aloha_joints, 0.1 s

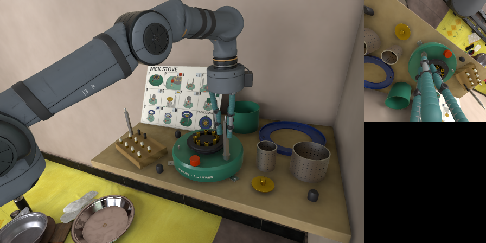R joints 12 10 65 36 -28 94 54, 686 -224 170, 0 0 -100, -97 25 0, 25. Torso joints 810. Base. Camera 119 -401 523, 77 45 -46, 45 -89 -11
[0.206, 0.179, 1.134, 0.635, -0.497, 1.646, 0.948, 0.20, 0.810, 0.000, 0.000, 0.000]

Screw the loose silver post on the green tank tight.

[0.280, 0.084, 1.121, 0.661, -0.486, 1.630, 0.503, 0.20, 0.810, 0.000, 0.000, 0.000]
